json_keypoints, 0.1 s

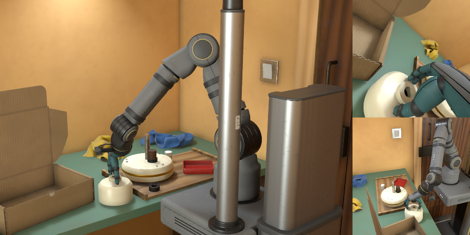R 403 191 73, 0 0 -100, 93 -36 0, 56, tips 13 5 105, 20 73 105, 6 75 105. Base. Camera -790 904 617, 75 -61 -25, -63 -78 0
{"arm": {"points": [402.4, 191.3, 193.5, 367.1, 204.9, 73.5, 438.0, 178.0, 73.5], "thumb": [12.7, 5.4, 104.7], "index": [19.9, 72.5, 105.5], "middle": [5.7, 75.2, 105.5]}, "base": [0.0, 0.0, 0.000]}

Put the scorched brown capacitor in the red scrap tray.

{"arm": {"points": [402.9, 191.5, 201.1, 368.7, 204.8, 81.1, 437.3, 178.4, 81.1], "thumb": [12.9, 7.1, 104.7], "index": [19.8, 71.7, 105.5], "middle": [5.7, 73.6, 105.5]}, "base": [0.2, 0.0, 0.000]}
